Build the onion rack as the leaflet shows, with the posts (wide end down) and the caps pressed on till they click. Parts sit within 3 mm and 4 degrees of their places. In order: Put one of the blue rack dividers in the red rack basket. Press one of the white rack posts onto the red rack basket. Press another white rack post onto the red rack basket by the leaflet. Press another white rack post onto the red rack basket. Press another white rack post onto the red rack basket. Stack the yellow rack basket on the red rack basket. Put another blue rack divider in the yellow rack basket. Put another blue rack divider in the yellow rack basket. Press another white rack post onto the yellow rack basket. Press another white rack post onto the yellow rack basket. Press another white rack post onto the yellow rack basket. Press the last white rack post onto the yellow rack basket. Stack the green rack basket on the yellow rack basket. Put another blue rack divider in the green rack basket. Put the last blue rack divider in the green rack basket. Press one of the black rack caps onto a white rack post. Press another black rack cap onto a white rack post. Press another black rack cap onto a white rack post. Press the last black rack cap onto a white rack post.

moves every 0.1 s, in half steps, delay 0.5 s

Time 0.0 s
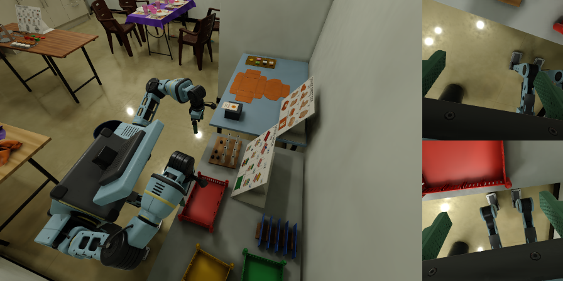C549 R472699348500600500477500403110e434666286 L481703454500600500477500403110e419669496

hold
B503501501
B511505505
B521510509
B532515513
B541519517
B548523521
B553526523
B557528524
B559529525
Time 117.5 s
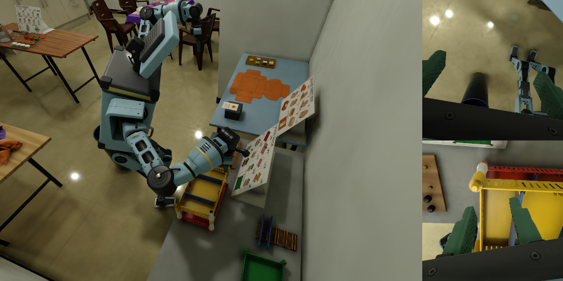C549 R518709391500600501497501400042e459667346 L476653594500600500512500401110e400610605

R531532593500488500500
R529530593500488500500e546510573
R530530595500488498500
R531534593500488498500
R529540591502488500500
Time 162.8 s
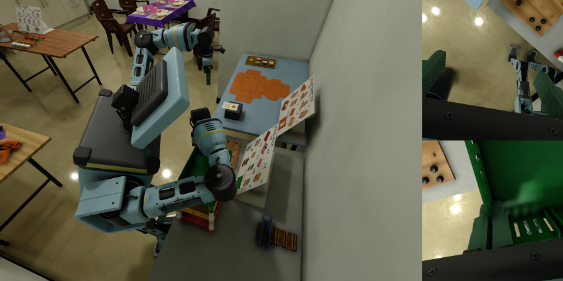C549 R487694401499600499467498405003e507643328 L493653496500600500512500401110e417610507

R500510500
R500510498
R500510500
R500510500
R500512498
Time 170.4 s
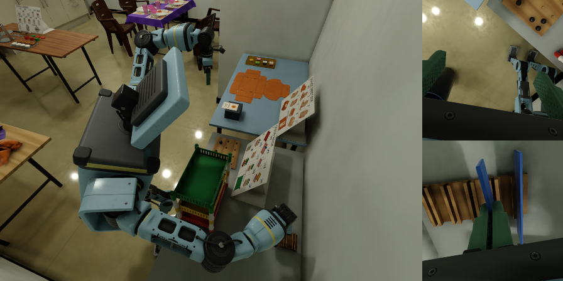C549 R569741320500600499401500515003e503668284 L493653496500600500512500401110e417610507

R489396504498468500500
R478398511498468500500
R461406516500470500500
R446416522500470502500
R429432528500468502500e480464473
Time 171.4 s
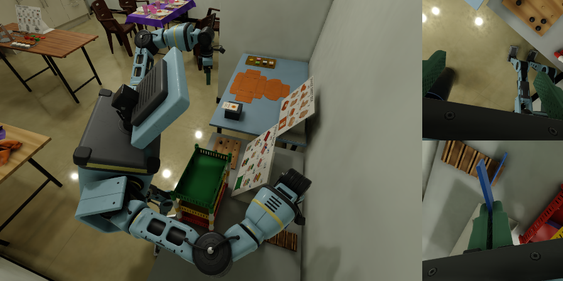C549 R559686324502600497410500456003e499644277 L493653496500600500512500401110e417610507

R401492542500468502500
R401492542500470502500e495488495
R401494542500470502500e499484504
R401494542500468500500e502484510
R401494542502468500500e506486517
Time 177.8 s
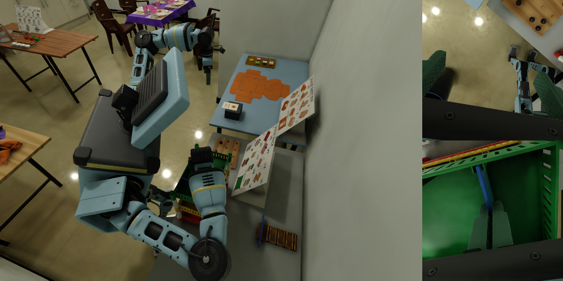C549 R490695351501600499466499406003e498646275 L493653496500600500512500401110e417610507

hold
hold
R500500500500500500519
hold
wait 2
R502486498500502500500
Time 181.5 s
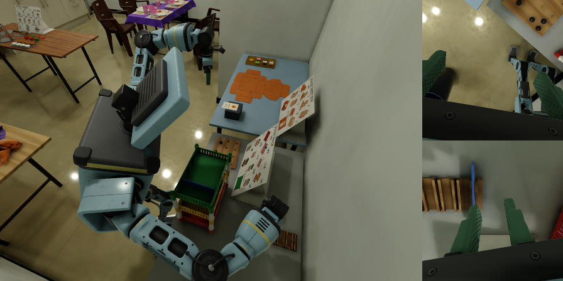C549 R553732324490600500401490509030e499667276 L493653496500600500512500401110e417610507

R508532517500506498500
R501518508
R501508504
hold
hold
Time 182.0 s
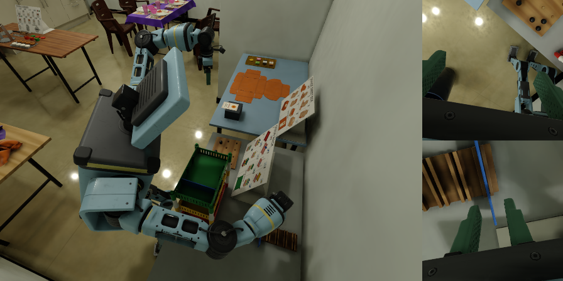C549 R564748337490599503405489530030e505676297 L493653496500600500512500401110e417610507

hold
R500514500502500498500
R500530498
R498542498500500498500
R500540502
R498530500
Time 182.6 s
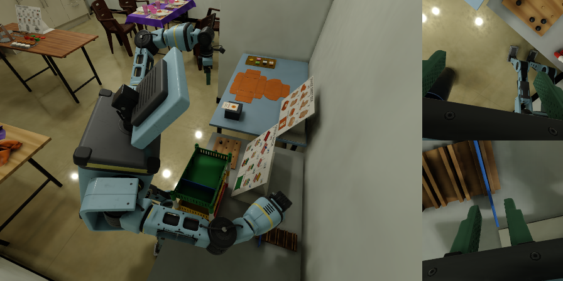C549 R564751338490599503405489531030e505678299 L493653496500600500512500401110e417610507

R500518500
hold
hold
hold
R500500500500500500470
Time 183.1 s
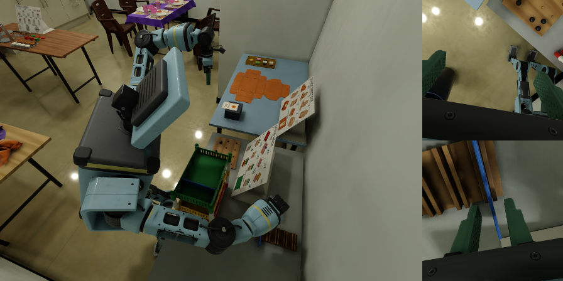C549 R564760338491600504405490531030e504682300 L493653496500600500512500401110e417610507

hold
R500502500
hold
hold
hold
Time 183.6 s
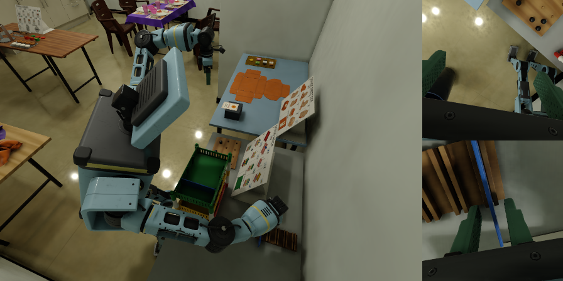C549 R564761338491600504405491531027e504683301 L493653496500600500512500401110e417610507

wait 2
R500468500
R500434500
R502406500
R500398500
R502388498
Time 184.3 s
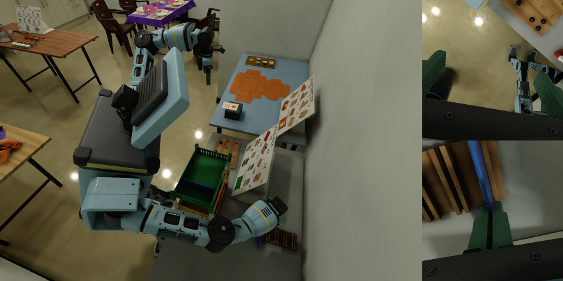C549 R564761338491600504405491531003e504683301 L493653496500600500512500401110e417610507

R502390500
R502390500
R500390500
R500390500
R500392500
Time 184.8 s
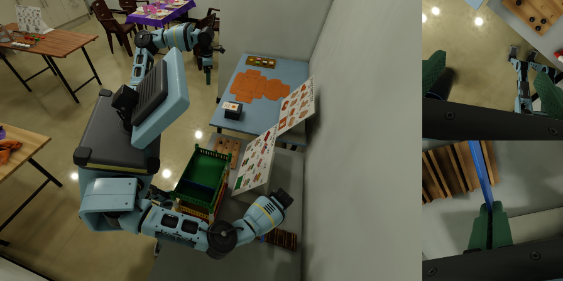C549 R564737338492600504405491530003e505671293 L493653496500600500512500401110e417610507

R500396500500494500500e501444506
R495402503500486500500
R482416511498474500500
R466430521498466500500
R451446531498464498500
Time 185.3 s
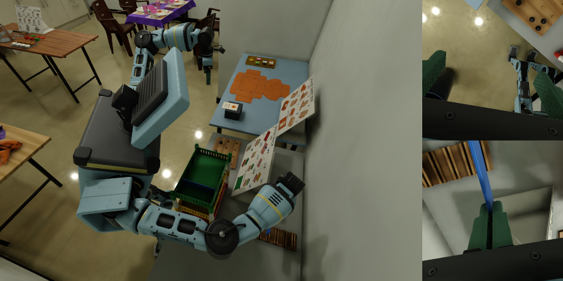C549 R564707338492600504405491530003e506657291 L493653496500600500512500401110e417610507

R442460536498464498500
R436472539498462500500
R433480543500462500500e493480491
R431486542500464498500e493472493
R429490542500464498500e494476497
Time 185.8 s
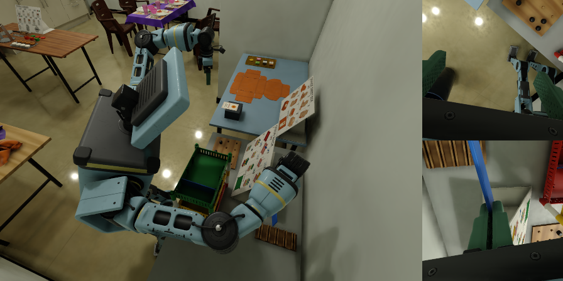C549 R557685342493600501400493507003e505646291 L493653496500600500512500401110e417610507

R429492544500462498500
R431496544500462500500
R431494544500464498500
R431494544500464498500
R430494546500462498500
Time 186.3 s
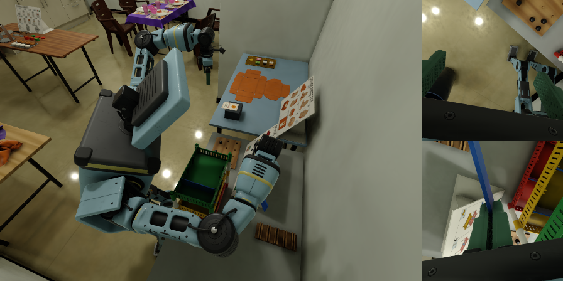C549 R539680352495600497404495472003e503640289 L493652496500600500512500401110e417610507

R430496546500462498500
R431496544500464498500
R429494544500464498500
R429494544500462498500e505486535
R431496544502462498500e504482539
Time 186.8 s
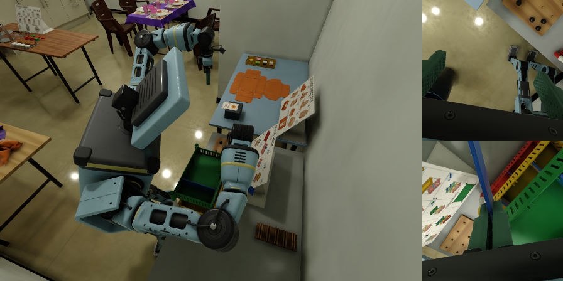C549 R519679364499600496420497440003e504638293 L493653496500600500512500401110e417610507

R431498544502464498500e504486543
R433500543502466500500e505494547
R444508536500472500500
R457516528500480500500
R476518515502490500500
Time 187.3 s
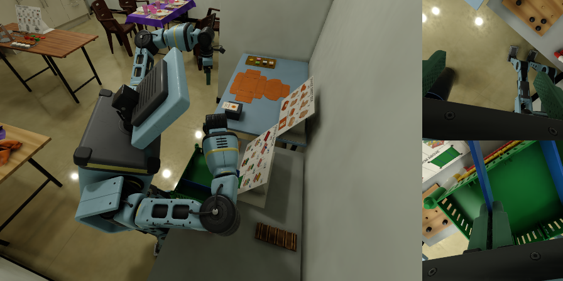C549 R500678376503600497446499416003e505635302 L493653496500600500512500401110e417610507

R491516505
R500510500
hold
hold
hold
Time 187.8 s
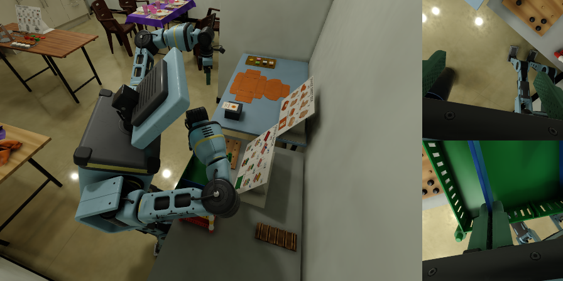C549 R487680384504600498466500406003e506635312 L493653496500600500512500401110e417610507

R498502500500500498500
R496504499498498498500
R496506499498498498500
R498510500
R498510500
R496508501
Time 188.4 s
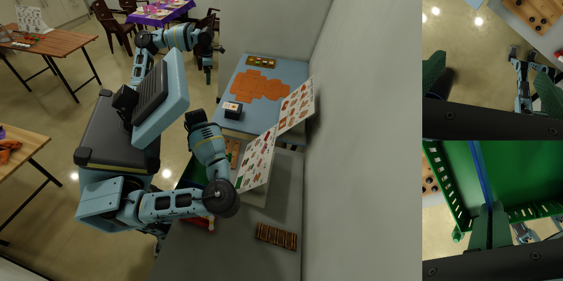C549 R486682384504600499466500406003e506636312 L493653496500600500512500401110e417610507

R493504503
R495504503502500502500
R500506500501500506500
R502510498501500506500
R502512498501500504500
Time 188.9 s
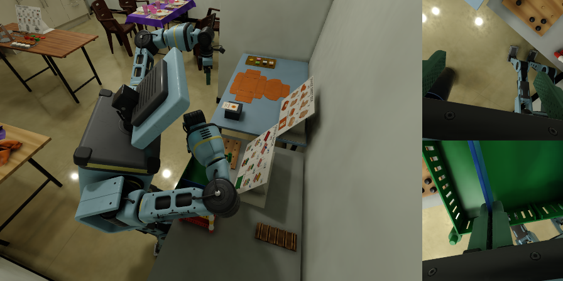C549 R486684384506600498467500406003e506637313 L493653496500600500512500401110e417610507

R500512500502500502500
R500510500502500502500
R502510500
R500510500
R500512500
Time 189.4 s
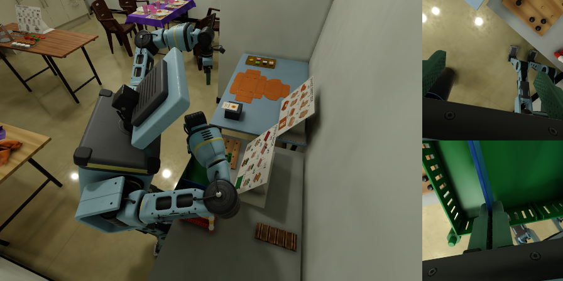C549 R485686384502600499467500406003e507639312 L493653496500600500512500401110e417610507

R500512500
R500510500
R500510500
R500512500
R500512500
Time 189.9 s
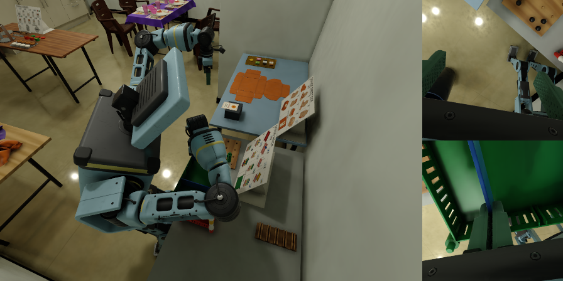C549 R485689384501600500467500406003e508641311 L493653496500600500512500401110e417610507

R500512500
R500512500
R500510500
R500510500
R500510500
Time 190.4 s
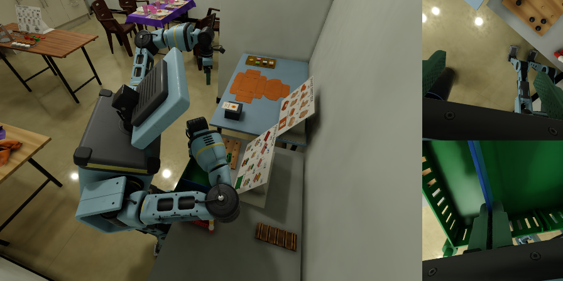C549 R485692384501600500467500406003e508643311 L493653496500600500512500401110e417610507

hold
hold
R500500500500500500519
hold
hold
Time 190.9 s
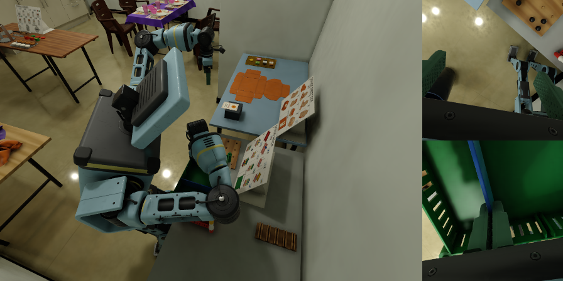C549 R485695384501600500467500406003e508645311 L493653496500600500512500401110e417610507

hold
hold
R500478498
R501446496500498500500
R513438470500494500500
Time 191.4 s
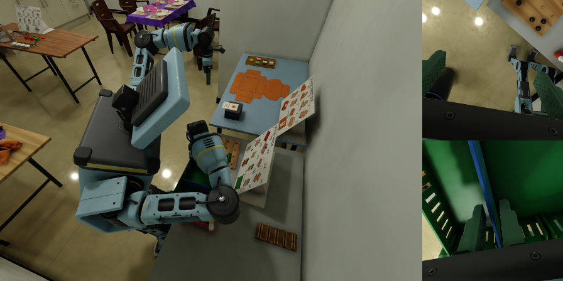C549 R485695384501600500467500406022e508645311 L493653496500600500512500401110e417610507

R526450433500488500500e487480427
R536470406500484500500e482498402
R540486397500484500500e476510393
R540500397500484502500e470522392
R541500399500484500500
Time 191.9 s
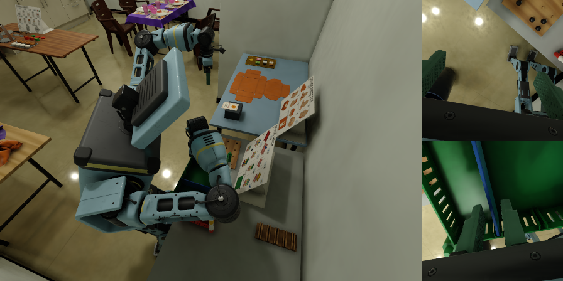C549 R486686382501600500469500405022e507641308 L493653497500600500512500401110e417610507

R542502397498484500500
R540500395498484500500
R540500395500484500500
R540502397500484500500e441518422
R540502397498484500500e441510435
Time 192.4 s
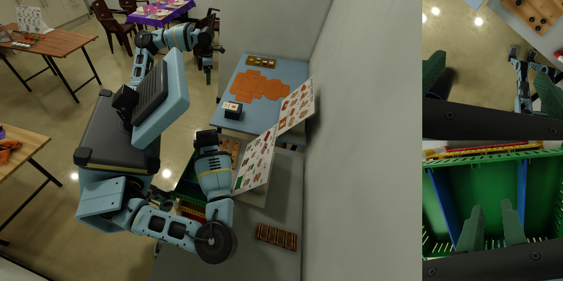C549 R497683355500600501483501401022e500644280 L493653496500600500512500401110e417610507

R542500397498484500500e442512441
R542500397498484500500e443512447
R539500399500484500500
R536500408500488500500
R527502425498492500500
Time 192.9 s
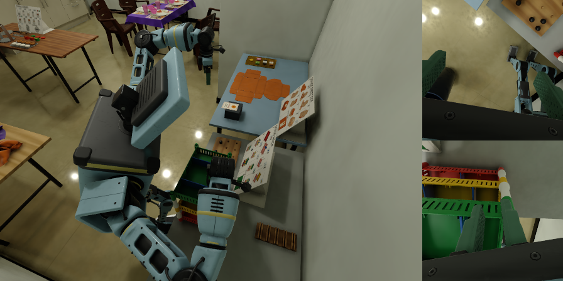C549 R509683327500600501499501400022e486650257 L493652496500600500512500401110e417610507

R517502456498494500500
R509500483
hold
hold
hold
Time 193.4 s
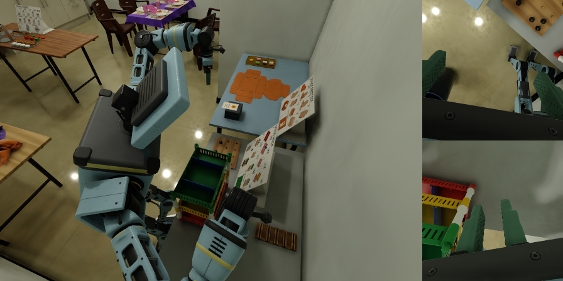C549 R519683302499600501511501401022e473653246 L493653496500600500512500401110e417610507

B499502496
B496507488
B493514478
B490520468
B488526459
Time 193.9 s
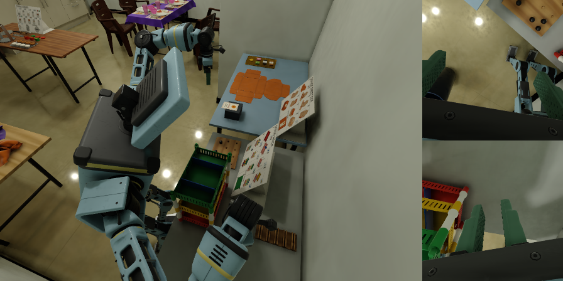C549 R520683300499600500512500401022e472653245 L493653496500600500512500401110e417610507

B486530451
B485533446
B484535444
B484536443
B484534445
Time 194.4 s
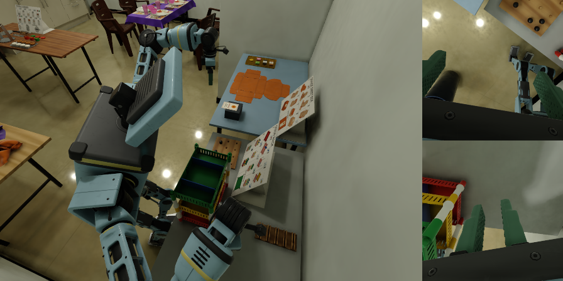C549 R507683297499600500503500400022e455653247 L499653495500600500503500400110e425610513

B485532448
B487528454
B489524461
B492518471
B495512480
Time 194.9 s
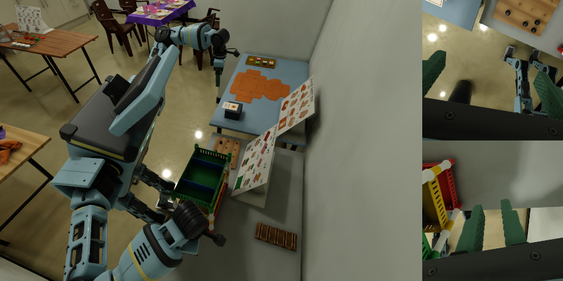C549 R479683295500600500482500402022e417653257 L512653491500600500482500402110e443610524

B497505490
B497501492
B494499482
B490499466
B485500451
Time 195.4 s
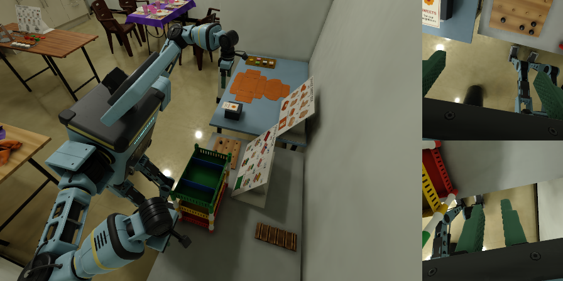C549 R461683298500600500469500405022e395653268 L520653487500600500469500405110e456610529

B481501440
B479501434
B479500430
B479500431
B480500435
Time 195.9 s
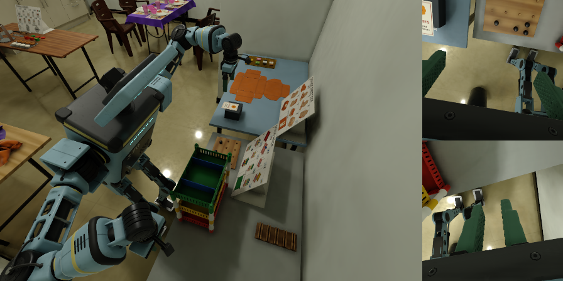C549 R445683292499600501460500408022e376653269 L523653474500600500460500409110e463610523

B483500443
B486500454
B490500468
B495500483
hold
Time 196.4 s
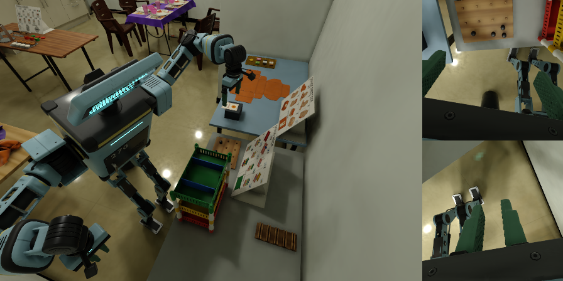C549 R402683286500600501438500422022e329653281 L523653443500600501438500422110e477610505

hold
hold
R499500501
hold
hold
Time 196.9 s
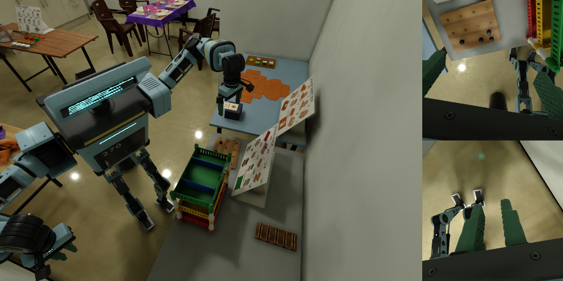C549 R383683287500600501430500429022e311653290 L520653430500600501430500429110e482610496

hold
L500506500500500500463
L496528504500496500500
L493556507500492500460
L491580508500490500460
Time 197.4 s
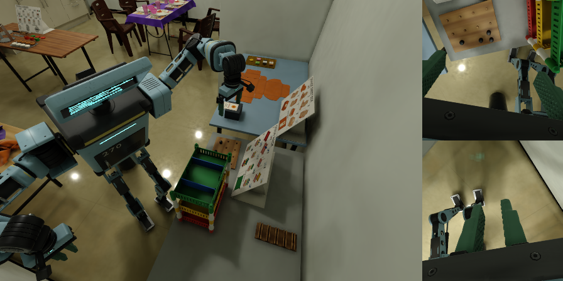C549 R384683287500600501430500428022e311653290 L521653430500600500430500429110e482610496

L490592510500488500464
L487598509499488501500
L487596509499488501500
L485596511500486500500
L488596511499486499500
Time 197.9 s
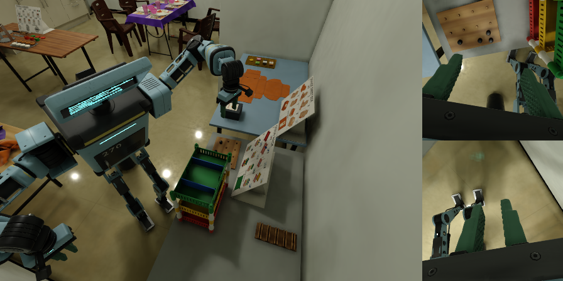C549 R384683287500600501430500429022e311653290 L519664431500600501434501425058e483614500

L488598511499488499500
L487598509500488500500
L485598511500486500500
L488596511500486500500
L488596511499488501500
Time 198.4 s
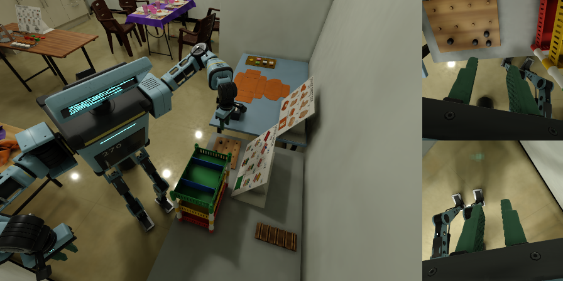C549 R384683287500600501430500429022e311653290 L516690434500600500444500417037e487627506

L488596511499488501500
L487596509500486500500
L487596509500486500500
L488596511499488499500
L491594511499488499500
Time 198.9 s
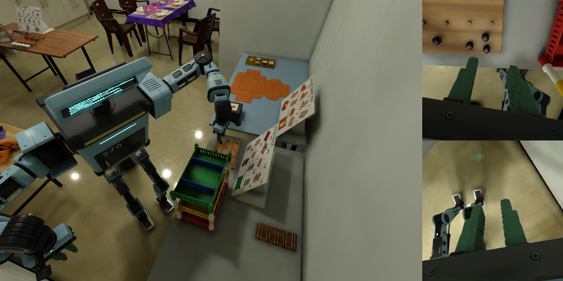C549 R384683287500600501430500429022e311653290 L512717438500600500454500411037e490637507

L493578507500488500500
L496558504500492500500
L499536501
L500522500
L500510500
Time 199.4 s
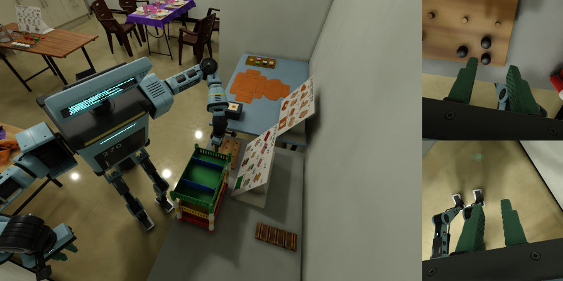C549 R384683287500600501430500429022e311653290 L509744441500600500465500406037e495644502

hold
hold
L498506504497498500500
L500514508
L500522508496500501500
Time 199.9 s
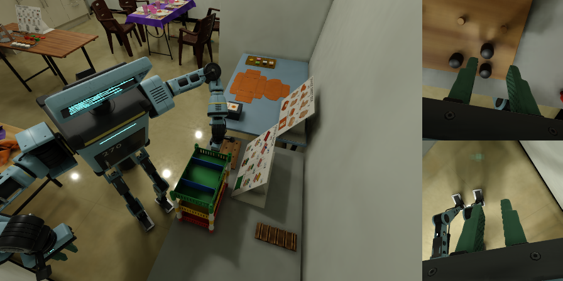C549 R384683287500600501430500429022e311653290 L508754441500600500468500405037e498646497

L501530507
L501536504
L501534501
L500526500
L500514500
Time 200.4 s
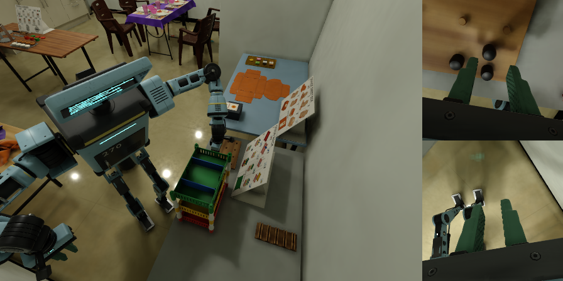C549 R384683287500600501430500429022e311653290 L508757442500600498469498405037e498647498

L500506500
hold
hold
L500500500500498500463
hold
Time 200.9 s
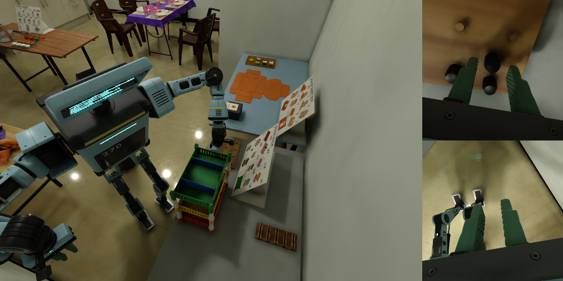C549 R384683287500600501430500429022e311653290 L508764443499600497469497405037e500649493

L500500500500500500500
hold
hold
hold
L500476500
L500448500
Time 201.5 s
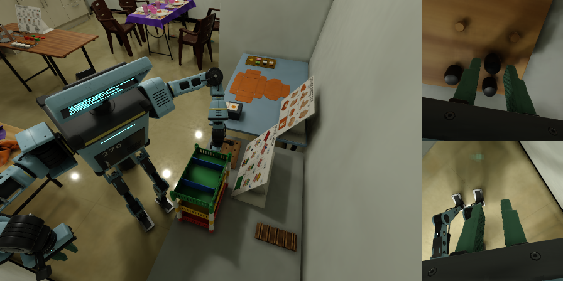C549 R384683287500600501430500429022e311653290 L508764443499600497469497405020e500650493

L500428500
L499422501500500500500
L499432499
L499448499
L499470501
hold
